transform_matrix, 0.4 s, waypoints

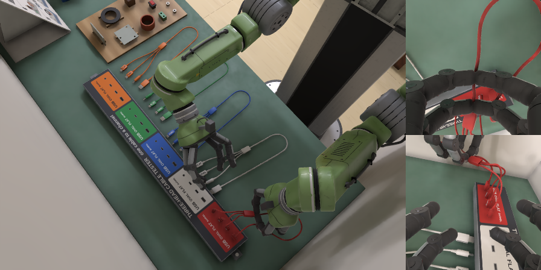R 541 -82 104, 32 83 -46, 94 -23 25, 87, tips 18 -46 147, 18 57 146, -18 28 146, -18 -28 146. L 551 72 98, 13 -12 -98, 70 71 0, 0, tips 18 7 132, 18 -4 132, -18 -6 133, -18 6 132. Base. Camera 782 -5 980, -32 -17 -93, -61 79 6
right matrix: -0.099 0.941 0.324 0.541 0.513 -0.230 0.827 -0.082 0.853 0.248 -0.459 0.104; gripper: 0.087; thumb: 0.018 -0.046 0.147; index: 0.018 0.057 0.146; middle: -0.018 0.028 0.146; ring: -0.018 -0.028 0.146
left matrix: -0.702 0.700 0.130 0.551 0.690 0.714 -0.121 0.072 -0.178 0.004 -0.984 0.098; gripper: 0.000; thumb: 0.018 0.007 0.132; index: 0.018 -0.004 0.132; middle: -0.018 -0.006 0.133; ring: -0.018 0.006 0.132
base: 0.000 0.000 0.000

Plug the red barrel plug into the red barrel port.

right matrix: -0.106 0.942 0.319 0.539 0.508 -0.224 0.832 -0.083 0.855 0.250 -0.455 0.104; thumb: 0.018 -0.046 0.146; index: 0.018 0.057 0.147
left matrix: -0.700 0.703 0.128 0.551 0.693 0.711 -0.121 0.073 -0.176 0.004 -0.984 0.095; thumb: 0.018 -0.011 0.119; index: 0.018 0.020 0.114; middle: -0.018 0.020 0.114; ring: -0.018 -0.018 0.114
base: 0.000 -0.001 0.000
